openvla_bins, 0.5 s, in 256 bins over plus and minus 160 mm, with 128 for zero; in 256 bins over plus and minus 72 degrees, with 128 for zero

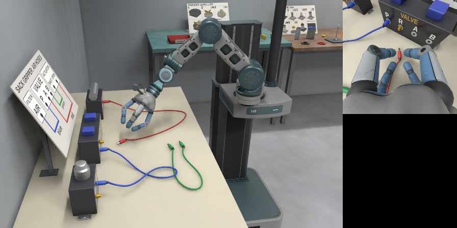R -180 44 1409, -57 80 -17, -14 12 98, 34, tips 0 -27 157, 27 0 158, 0 27 157, -26 0 158. Base. Camera 747, 0 -89 -45

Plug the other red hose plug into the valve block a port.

126 129 128 128 127 127 55 128 128 128 128 128 128 128 128 128 128 128 128 128 128 128
